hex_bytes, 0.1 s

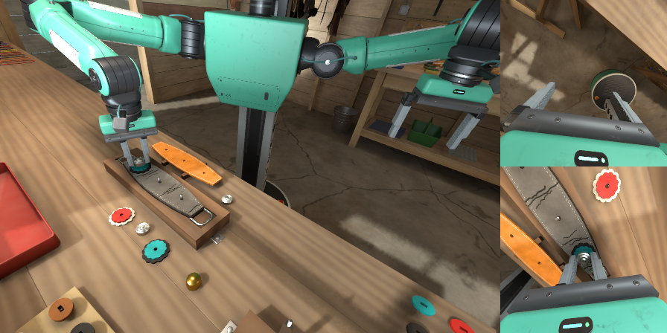R -259 361 479, 0 100 1, -87 1 -50, 28. L 397 214 434, 0 100 0, -96 0 27, 110. Base. Camera 430, 5 60 80, 100 -8 0

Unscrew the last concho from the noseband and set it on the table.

8017FF7FC7FB7F77EAFFF800800800800800800000800800800
